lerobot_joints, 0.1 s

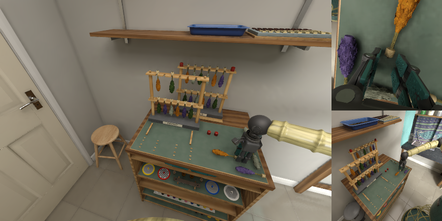R joints 99 63 71 121 -92 -79 151, 619 -292 35, 0 0 -100, 100 -6 0, 32. Torso joints 646. Camera 135 18 649, 78 17 -60, 21 -98 0
{"j1.pos": 99.0, "j2.pos": 62.8, "j3.pos": 71.0, "j4.pos": 121.0, "j5.pos": -92.2, "j6.pos": -78.7, "j7.pos": 151.4, "grip.pos": 29, "t1.pos": 645.9}

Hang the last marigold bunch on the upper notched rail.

{"j1.pos": 98.8, "j2.pos": 62.8, "j3.pos": 70.6, "j4.pos": 121.0, "j5.pos": -92.7, "j6.pos": -78.3, "j7.pos": 151.5, "grip.pos": 29, "t1.pos": 645.9}
